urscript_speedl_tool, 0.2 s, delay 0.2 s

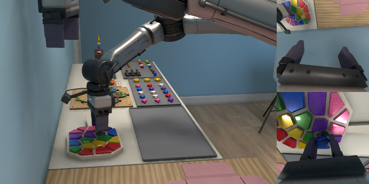R -123 446 1058, 0 100 0, -38 0 93, 36. L -170 134 818, 0 100 0, -14 0 -99, 94. Base. Camera 1345, 0 31 95, 100 0 0

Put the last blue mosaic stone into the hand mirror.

speedl(in_tool([0.002, -0.002, 0.001, 0.00, 0.00, 0.00]), a=5) # right
rq_move(179) # right
speedl(in_tool([0.000, 0.000, 0.000, 0.00, 0.00, 0.00]), a=5) # left
rq_move(0) # left
set_base([0.000, 0.000, 0.00])
